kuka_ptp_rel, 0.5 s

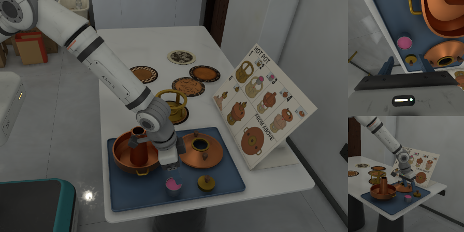R joints 24 50 84 10 27 -27, 705 -273 101, 33 -7 -94, 10 99 -4, 68. Torso joints 495. Camera 578 -790 771, 14 74 -65, 99 -14 6

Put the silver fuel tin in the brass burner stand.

PTP_REL {A1 0.34, A2 0.59, A3 0.36, A4 2.94, A5 -1.11, A6 -2.23}
